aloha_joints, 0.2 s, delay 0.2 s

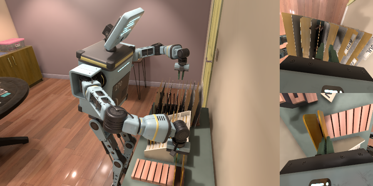R joints 95 41 -100 71 -89 75 -66, 552 -326 898, -4 0 -100, -99 -10 4, 4. L joints 94 65 -76 105 89 -98 -46, 437 373 1044, -4 0 -100, 100 9 -4, 17. Torso joints 495. Base. Camera 647 -995 1686, -34 80 -49, 93 36 -5
[1.644, 1.140, -1.327, 1.829, 1.562, -1.715, -0.802, 0.15, 1.664, 0.718, -1.753, 1.235, -1.557, 1.315, -1.150, 0.04, 0.495, 0.000, 0.000, 0.000]

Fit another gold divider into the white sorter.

[1.642, 1.140, -1.328, 1.829, 1.561, -1.714, -0.802, 0.15, 1.797, 0.788, -1.741, 1.358, -1.522, 1.413, -1.107, 0.00, 0.495, 0.000, 0.000, 0.000]
